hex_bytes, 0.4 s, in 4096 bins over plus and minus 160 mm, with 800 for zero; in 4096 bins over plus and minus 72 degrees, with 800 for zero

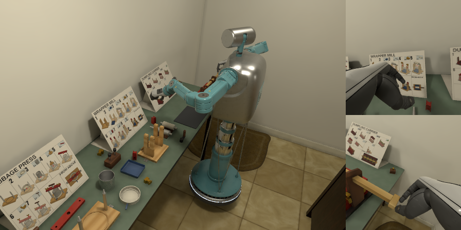R 513 1017 2242, -17 93 -33, -88 0 48, 3, tips 15 34 124, 16 60 125, 6 43 74. L -46 898 1493, -4 87 50, 100 0 7, 26, tips 15 -19 124, 15 -75 125, 6 -44 74. Base. Camera 1175, 4 56 83, 100 -7 0

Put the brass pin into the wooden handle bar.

99E801892800800800F66800800800800800800800800800800800800800800800BAA800800800800800800800800800800800800
